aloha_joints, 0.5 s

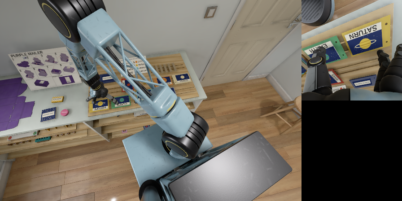R joints -29 46 -2 113 2 21 -27, 589 274 69, 0 0 -100, 61 79 0, 152, tips 0 -92 176, 30 125 157, 0 91 178, -30 125 157. Torso joints 646. Camera -1 175 939, 44 -21 -87, -44 -90 0
[-0.502, 0.806, -0.027, 1.971, 0.041, 0.365, -0.473, 1.00, 0.000, -0.092, 0.176, 0.030, 0.125, 0.157, 0.000, 0.091, 0.178, -0.030, 0.125, 0.157, 0.646]

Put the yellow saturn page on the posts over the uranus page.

[-0.524, 0.869, 0.056, 1.839, -0.102, 0.429, -0.660, 1.00, 0.000, -0.093, 0.176, 0.030, 0.125, 0.156, 0.000, 0.091, 0.178, -0.030, 0.125, 0.156, 0.646]
